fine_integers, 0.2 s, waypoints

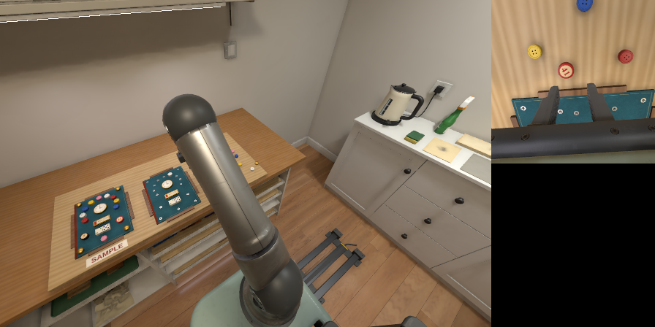R 606 -6 76, -1 0 -100, -100 -1 1, 37. Base. Camera 0 105 699, 58 -39 -72, -56 -83 0
60637,-649,7555,22323,-22088,-103,3682,0,0,0

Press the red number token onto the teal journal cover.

61655,-2166,6779,22327,-22098,-59,3682,4,-3,0
